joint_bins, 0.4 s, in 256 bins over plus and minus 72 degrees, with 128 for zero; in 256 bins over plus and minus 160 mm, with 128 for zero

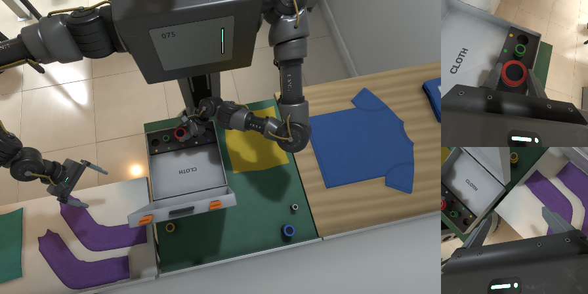R joints 113 86 -124 121 -51 6 -111, 415 -422 203, 29 41 -86, 82 -57 0, 110. L joints 59 4 -123 122 -8 -55 -106, 221 -123 63, 10 -70 -71, -99 -14 0, 51. Torso joints 810. Base. Camera 601 -17 1008, -29 5 -96, 20 98 -1

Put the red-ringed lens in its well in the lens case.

128 128 128 128 128 128 128 255 123 131 127 126 142 131 112 100 128 128 128 128
